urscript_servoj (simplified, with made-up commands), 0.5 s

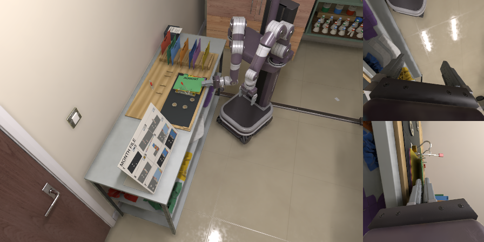R joints -41 58 44 79 80 -86 86, 471 -121 44, 77 -63 -8, 11 2 99, 9. L joints 7 12 36 101 0 31 -7, 403 230 113, 0 0 -100, 0 100 0, 94. Torso joints 690. Base. Camera 1416 864 1482, -34 -47 -81, -75 65 -6
right: servoj([-0.7194, 1.0072, 0.7625, 1.3805, 1.4013, -1.4965, 1.4962])
right: rq_move(231)
left: servoj([0.1163, 0.2064, 0.6262, 1.7602, -0.0019, 0.5493, -0.1148])
left: rq_move(0)
set_torso([0.690])
set_base([0.000, 0.000, 0.0000])

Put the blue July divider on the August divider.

right: servoj([-0.7713, 0.7493, 0.8347, 1.6369, 1.4002, -1.5143, 1.4916])
right: rq_move(229)
left: servoj([0.1154, 0.2071, 0.6260, 1.7594, -0.0023, 0.5496, -0.1136])
set_base([0.000, 0.000, -0.0003])
